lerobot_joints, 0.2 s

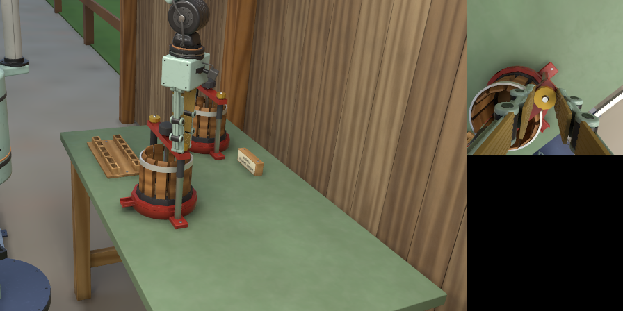R joints -25 39 113 0 28 7, 666 304 256, 0 0 -100, 32 -95 0, 32. Torso joints 239. Base. Camera 1622 -680 832, -56 72 -40, 76 65 9
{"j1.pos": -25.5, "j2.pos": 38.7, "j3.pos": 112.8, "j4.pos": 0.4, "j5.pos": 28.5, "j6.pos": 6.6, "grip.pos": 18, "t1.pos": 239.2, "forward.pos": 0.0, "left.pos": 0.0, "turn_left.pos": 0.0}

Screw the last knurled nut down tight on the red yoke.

{"j1.pos": -25.4, "j2.pos": 38.8, "j3.pos": 112.7, "j4.pos": 0.4, "j5.pos": 28.5, "j6.pos": 26.6, "grip.pos": 0, "t1.pos": 239.2, "forward.pos": 0.1, "left.pos": -0.1, "turn_left.pos": 0.0}
